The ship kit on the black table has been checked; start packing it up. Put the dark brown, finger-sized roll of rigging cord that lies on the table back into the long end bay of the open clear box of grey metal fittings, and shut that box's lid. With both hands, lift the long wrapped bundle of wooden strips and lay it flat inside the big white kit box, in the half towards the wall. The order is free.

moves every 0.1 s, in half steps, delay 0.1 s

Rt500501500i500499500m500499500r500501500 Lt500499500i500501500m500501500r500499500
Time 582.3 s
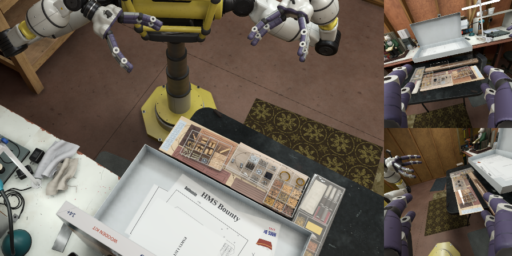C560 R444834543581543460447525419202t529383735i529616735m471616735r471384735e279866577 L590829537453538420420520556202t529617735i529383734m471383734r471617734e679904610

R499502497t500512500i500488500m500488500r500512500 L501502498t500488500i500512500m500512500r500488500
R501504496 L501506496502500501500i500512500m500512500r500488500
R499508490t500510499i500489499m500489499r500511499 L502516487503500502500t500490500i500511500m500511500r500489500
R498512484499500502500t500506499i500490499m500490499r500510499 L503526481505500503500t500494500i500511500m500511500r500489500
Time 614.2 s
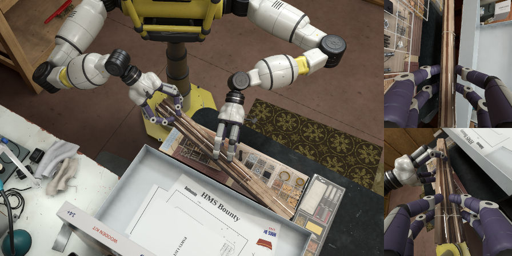C560 R477876481564571471429540442014t529475728i529515726m471550734r471450734e329880535 L534893437481545413484411458034t529529733i529470734m471470733r471530733e660857555

R522424500498500499500t500497501i500505501m500471493r500529493 L527414503498498499500e514464519
R518416495498500496500t500501499i500499499m500467491r500533491 L519408496497498498500e505458511
R512420493t500506498i500492497m500463490r500537490 L512412493e501464506
R507424486498502496500t500507498i500491497m500461489r500539489 L507416486498500499500e494470498
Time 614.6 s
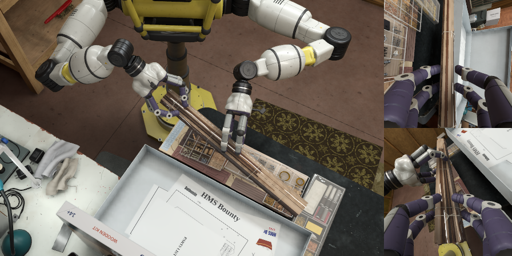C560 R483859481565570471430540441025t529471730i529522728m471550734r471450734e337870530 L540875438483544412483411459034t529529733i529470734m471470733r471530733e662848559

R503424478t500504499 L501418477e488464492
R493438471t500499500i500501500m500464490r500536490 L491430470
R483444460t500495502i500506503m500468492r500532492 L483440460497502501500
R475454447t500493502i500510503m500473493r500528493 L475450447
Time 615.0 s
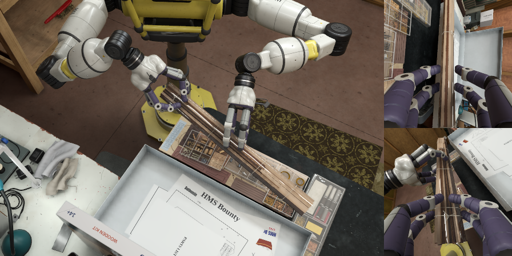C560 R484844477565570471430540441012t529476728i529514725m471550734r471450734e341860528 L541858433483544412482411459034t529529733i529470734m471470733r471529733e660841558

R469462441498504499500t500494502i500508503m500473494r500527494 L468460440
R460470433t500499500i500502500m500471492r500530492 L459468432e452482454
R455478427t500505498i500493497m500464490r500536490 L453478426496502502500e445482452
R453482423498504499500t500508497i500490496m500461489r500539489 L449482421496502502500
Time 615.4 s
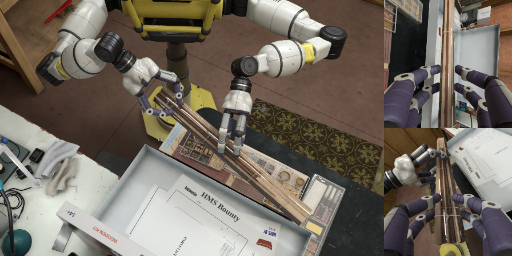C560 R477835464565570471430541442028t529470730i529523728m471550734r471450734e343855527 L534850420482545412481411458034t529529733i529470734m471470733r471529733e651837548

R451482422i500491497m500460488r500540488 L448486420498502503500
R452484420497506501500t500502499i500497499m500462489r500538489 L449488418
R453488419t500498501i500503501m500465490r500535490 L451490418e434494454
R455494420497504501500t500495502i500508503m500469492r500532492 L453496419496502502500
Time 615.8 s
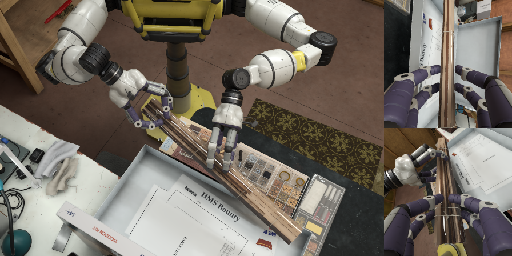C560 R466831447565570471429541443010t529477727i529513725m471550734r471450734e344851527 L522847403480545413481411458034t529529733i529470734m471470733r471529733e636835537

R456500418497504501500t500494503i500509504m500471493r500530493 L454500417
R459508418t500496501i500506502e504486501 L457510416498500503500
R458514415497506501500t500501500i500499500m500468492r500533492 L458516415
R460518416t500503499i500495498m500465491r500535491 L460522416496502502500
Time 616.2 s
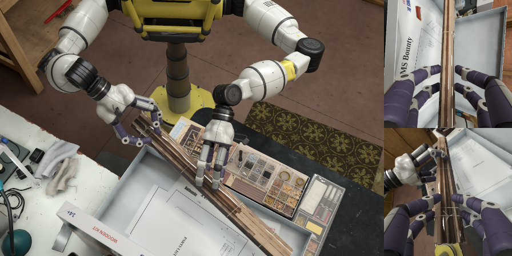C560 R457831430564571471429541443025t529471730i529522728m471550734r471450734e348846526 L512847385479546414482411457034t529529733i529470734m471470733r471529733e621834528

R464524416t500505498i500493497m500463490r500538489 L463526418e432520465
R475526426496506502500t500502499i500496498m500464490r500537490 L472532426497500505500e442520471
R484526441497506505500t500499500i500501500m500467491r500534490 L481538442498500506500e457526479
R499526461500504507500t500497501i500504502m500469492r500532491 L497546465500500507500e478528486
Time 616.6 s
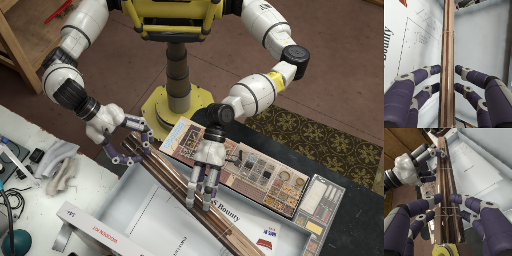C560 R449836412564572471428542445015t529475728i529516726m471549734r471450734e355842525 L504853367478546414482412457034t529529733i529470734m471470733r471529733e606837520

R511528476502504508500t500497501i500505502m500470492r500531492 L509546482502500508500
R515520488t500499501i500502501m500468492r500533492 L512538493
R511512495499504504500t500501500i500498499m500466491r500535491 L508528498499500504500
R504512498t500502499i500496499m500465491r500536490 L503520499501500503500
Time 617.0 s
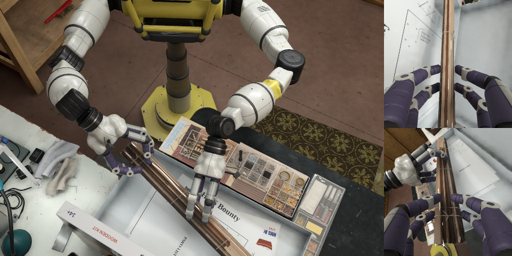C560 R450841406560575472426540446022t529472729i529520727m471549734r471450734e362839524 L504862361476547415485412455034t529529733i529470734m471470733r471529733e603842519

R503514499i500497499m500466491r500535490 L503522499
R501512498t500500499i500501500m500467491r500534491 L502516501
Rt500499500r500533491
R500498500
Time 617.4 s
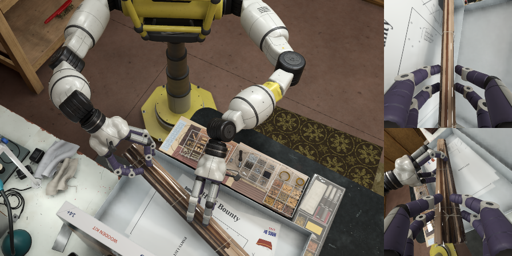C560 R451844406559576472425539447017t529474728i529517726m471550734r471450734e362841524 L505866361475547415486412455034t529529733i529470734m471470733r471530733e604844519

Rt500500501i500499500m500466491r500535491
Rt500502500i500497499m500464490r500537490
hold
L500498500
hold
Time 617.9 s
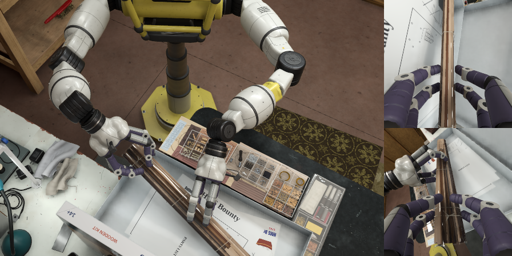C560 R451845406559575472425539446016t529475729i529517726m471550734r471450734e362841524 L505866361475547415487412455034t529529733i529470734m471470733r471530733e604844519

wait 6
Rt500499500i500501500m500466490r500535490 Lt500481493i500530488m500529489r500472489
Rt500497501i500504502m500468492r500532492 Lt500493498i500512497m500511497r500489497
Rt500496501i500506502m500470492r500530492 Lt500501500i500499500m500499500r500501500
Rm500471493 Lt500503500i500497500m500497500r500503500
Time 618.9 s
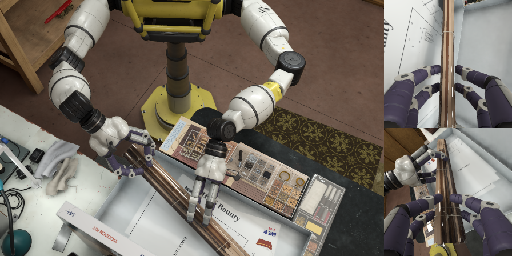C560 R451844406559575472425539446019t529473729i529518727m471550734r471450734e362841524 L505866361475547415486412455035t529530734i529469734m471470734r471530734e604844519

Rt500499500i500500499m500468492r500532492 L500500500t500504500i500496500m500496500r500504500
Rt500504499i500494498m500464490r500537490 Lt500515500i500485500m500485500r500515500
Rt500506498i500492497m500461489r500539488
Rr500540488 Lt500509500i500491500m500490500r500510500
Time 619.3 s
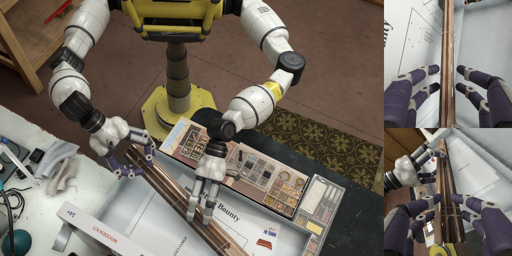C560 R451844406559575471425539447018t529474729i529518726m471550734r471450734e362841524 L505866361475547415486412455057t529541734i529459734m471459734r471540734e604844519

Rt500501500i500499500m500463490r500537490
Rt500497501i500504502m500467491r500534491 Lm500500501
Rt500494502i500508503m500470492r500530492 L501498503
Rt500494502i500509503m500473493r500528493 L505490518
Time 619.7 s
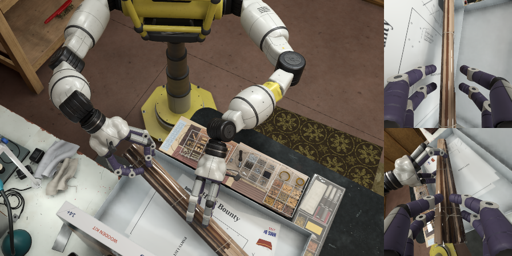C560 R451844406559575471425539447016t529475728i529516726m471550734r471450734e362841524 L505866361475547415486412455067t529546734i529454734m471453734r471547734e604844519

Ri500505502m500471493r500529493 L511478538
R498500496497498501500t500503499i500496499m500466491r500534491 L520466564
R494506491496496502500t500507498i500490496m500462489r500539489 L523460585
R487514480492494504500t500507497m500461488r500540488 L523462596e573474539
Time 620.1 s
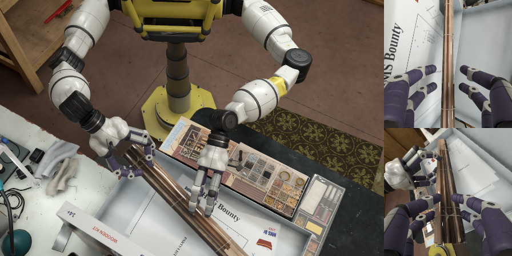C560 R450845405559575471425537445022t529472729i529520728m471550734r471450734e362841524 L508861372476546415487411455067t529546734i529454734m471454735r471547734e611843521

R483518472488490507500t500502499i500497498m500463489r500538489 L519470599
R477524463485488509500t500497501i500505502m500467491r500533491 L516478599
R479524462483488508500t500494502i500508503m500470492r500530492 L514484591
R479526460483488508500t500494502i500508503m500472493r500529493 L514486581
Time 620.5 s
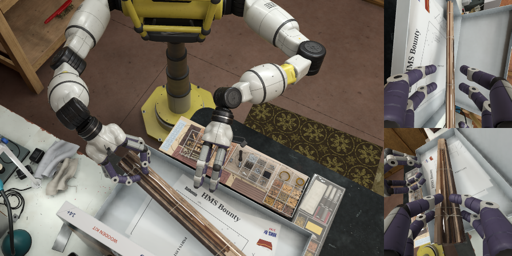C560 R446849399558576469428528436016t529475728i529517726m471550734r471450734e364841523 L512855393476546414487411456067t529546734i529454734m471454735r471547734e626840529

R480530458483488508500t500497501i500504501m500470493r500530492 L510486572e536484526
R483534457481488507500t500503499i500495498m500465490r500536490 L509490556
R483540457481488507500t500507498i500491497m500461489r500539489 L506492542
R484544456481490504500t500506498i500491497r500540488 L506498528
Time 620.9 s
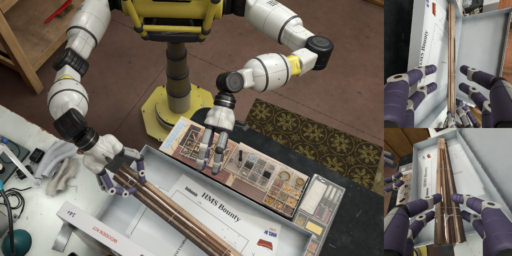C560 R442856390557575465434516426021t529473729i529519727m471550734r471450734e366842523 L514852407475546415487411456067t529546734i529454734m471454735r471547734e635838535

R488544453481490504500t500502499i500497499m500462489r500539489 L503496517
R487540458482490502500t500497501i500504502m500466491r500534491 L499498509
R489534462483492503500t500494502i500509503m500471492r500530492
R493524471487496501500t500493502i500510503m500473493r500528493 L500500500
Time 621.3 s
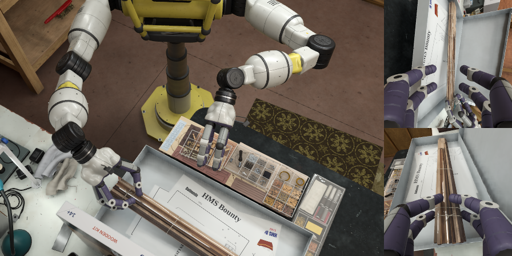C560 R439866380558571461441504419015t529475728i529516726m471550734r471450734e368846522 L515852411475547415486412455067t529546734i529454734m471454735r471547734e637838537

R498512482492498502500t500496501i500505502m500472493
R498502492t500503499i500496498m500466490r500535490
Rt500507498i500490497m500461489r500539489
Rt500507498i500490496r500540488
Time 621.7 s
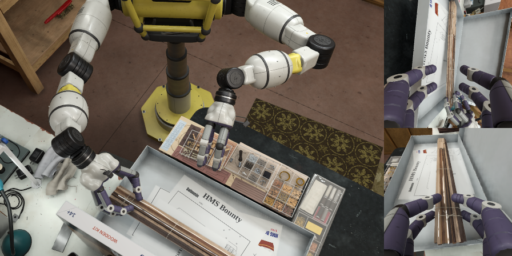C560 R438869377558570459443499418022t529473729i529520727m471550734r471450734e370848521 L515852410475547415486412455067t529546734i529454734m471454735r471547734e637837537

Rt500503499i500495499
R500500500t500497501i500503502m500466491r500534491
R500506500t500493503i500509504m500471493r500530493
R500514500t500492503i500511504m500474494r500526494
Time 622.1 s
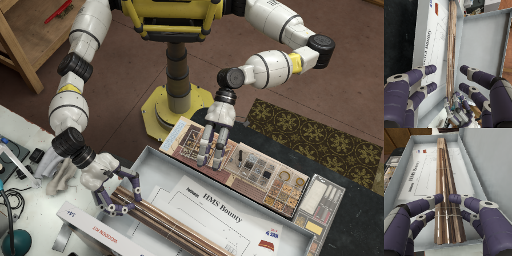C560 R438869377558570459443499418015t529475728i529515726m471550734r471450734e370848521 L515852410475547415486412455067t529546734i529454734m471454735r471547734e637837537

R498524499m500475494
R498530499502500501500t500500499i500501499m500471492r500530492
R500534500503500502500t500506497i500493496m500465490r500536490
R502532501504500505500t500508497i500489496m500461489r500539489
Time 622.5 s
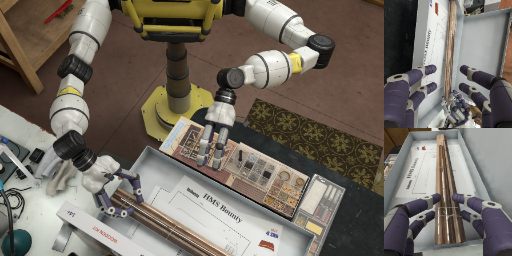C560 R438875376558571459443500418027t529470730i529523728m471550734r471450734e369851521 L515852410475547415486412455067t529546734i529454734m471454735r471547734e637838537

R502532501i500491497m500460488r500540488
R500530500502500504500i500496499m500461489
R498526499t500499501i500502501m500464490r500536490
R500518500t500495502i500507503m500468492r500532492
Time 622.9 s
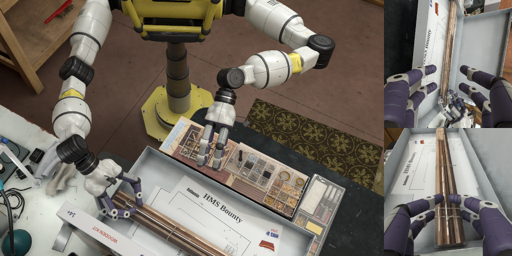C560 R438882376557573461443500418011t529477728i529513725m471550734r471450734e370854521 L515852410475547415486412455067t529546734i529454734m471454735r471547734e637837537

R502512501t500494502i500509503m500471493r500529493
R500506500t500494502i500508503m500473494r500527494e492500502 Le500502500
R500502500t500490503i500513504m500481496r500519496
Rt500477504i500527506m500499499r500502499
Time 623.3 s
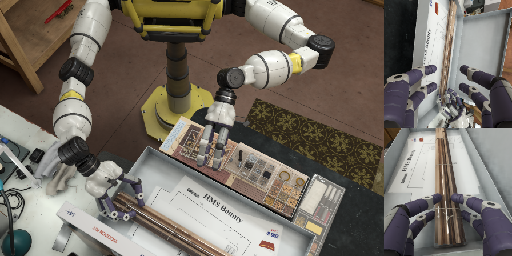C560 R438885376556573461443500418028t529470730i529523729m471550734r471450734e369855521 L515852410475547415486412455067t529546734i529454734m471454735r471547734e637838536

Rt500470504i500537505m500512500r500488500
Rt500475502i500531503m500514500r500486500
Rm500514500r500486500
Rm500506500r500494500
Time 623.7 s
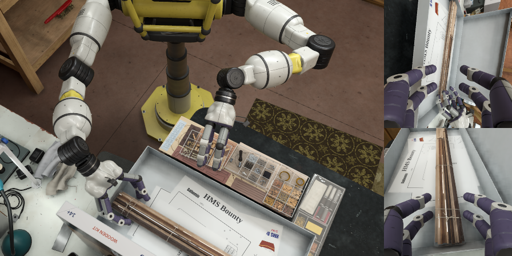C560 R438884376556573461443500418097t529438735i529560735m471562734r471438734e369855521 L515851410475547415486412455067t529546734i529454734m471454735r471547734e637838536

Rt500499500m500501500r500499500
R500502500
hold
hold
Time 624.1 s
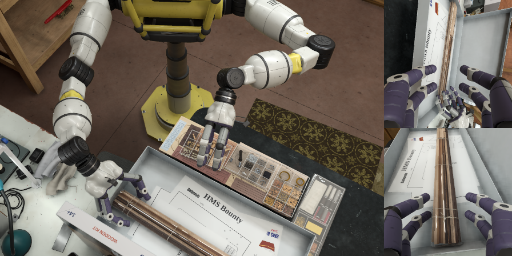C560 R438884376556573461443500418102t529436735i529564735m471565734r471435734e369855521 L515852410475547415486412455067t529546734i529454734m471454735r471547734e637838536

hold
R499490502
R499476502
R498454503
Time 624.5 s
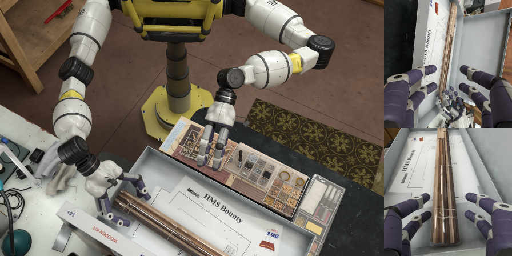C560 R438883377556573461443500418102t529436735i529564735m471565734r471435734e369854521 L515852410475547415486412455067t529546734i529454734m471454735r471547734e637838536

R497440508
R498436518
R498440528
R500448540
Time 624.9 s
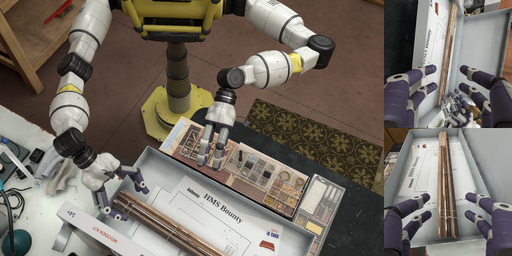C560 R438871379556573461443500418103t529436735i529564735m471565734r471435734e369848521 L515851410475547415486412455067t529546734i529454734m471454735r471547734e637838536

R501452549
R501460553e442510512
R502464552
R500470543
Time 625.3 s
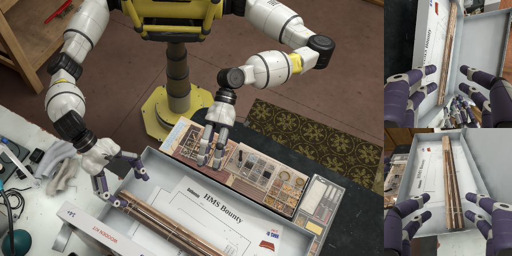C560 R438861390555573459442498419103t529436735i529564735m471565734r471435734e357850523 L515851410475547415486412455067t529546734i529454734m471454735r471547734e637838536

R503478535
R502486523
R501492513
R501496506
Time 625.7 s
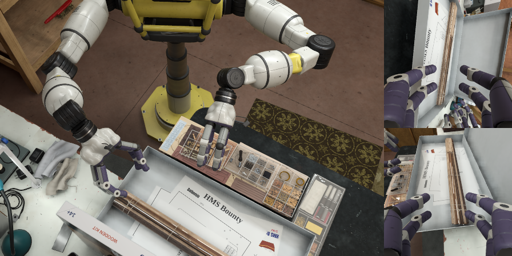C560 R438856396555573460442499418103t529436735i529564735m471565734r471435734e351852525 L515852410475547415486412455067t529546734i529454734m471454735r471547734e637838536

hold
hold
hold
hold
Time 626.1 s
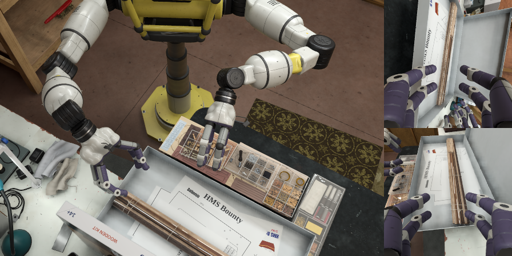C560 R438856397556573461443500418103t529436735i529564735m471565734r471435734e351851525 L515852410475547415486412455067t529546734i529454734m471454735r471547734e637838536

hold
hold
hold
hold
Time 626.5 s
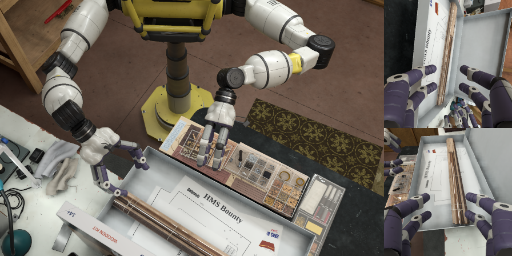C560 R438856397556573461443500418103t529436735i529564735m471565734r471435734e351851525 L515852410475547415486412455067t529546734i529454734m471454735r471547734e637838536

hold
hold
hold
hold
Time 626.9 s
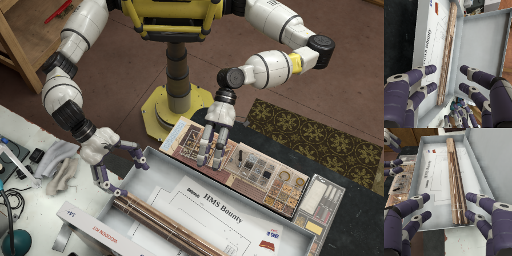C560 R438856397556573461443500418103t529436735i529564735m471565734r471435734e351851525 L515852410475547415486412455067t529546734i529454734m471454735r471547734e637838536

done
